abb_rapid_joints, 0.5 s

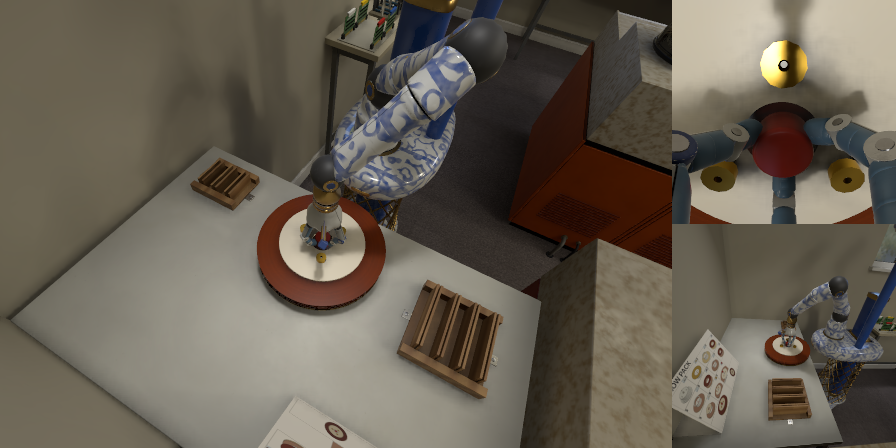R joints -51 45 -58 129 63 42 41, 408 12 83, 0 0 -100, -6 -100 0, 33, tips 0 -25 145, 22 12 145, -20 12 145. Torso joints 579. Base. Camera 819 199 810, -53 -20 -82, -46 88 8
MoveAbsJ [-50.8,45.3,-57.9,129.4,63.1,42.4,40.7], vmax, fine, tool0;
g_MoveTo 33.2;
Set_thumb [0.0,-25.5,144.9];
Set_index [21.8,11.7,145.1];
Set_middle [-20.4,11.8,144.9];
Set_torso [579.3];
Set_base [0.0,0.0,0.0];

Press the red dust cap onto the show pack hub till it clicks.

MoveAbsJ [-49.5,46.9,-56.0,129.2,65.7,41.6,38.9], vmax, fine, tool0;
g_MoveTo 17.7;
Set_thumb [0.0,-2.5,133.5];
Set_index [-6.4,-3.4,127.8];
Set_middle [7.7,-4.4,127.6];
